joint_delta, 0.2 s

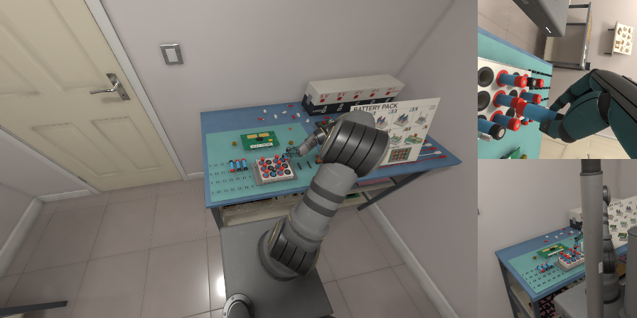R joints 40 25 -5 97 -140 -99 -16, 390 -135 147, 52 42 -74, -61 79 3, 6, tips 13 26 104, 13 52 105, 5 37 55. Torso joints 488. Base. Camera 12 144 652, 60 -11 -79, -18 -98 0

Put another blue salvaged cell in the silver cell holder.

R525562501503504520389494t500504499i500495499m500500500 B500500500
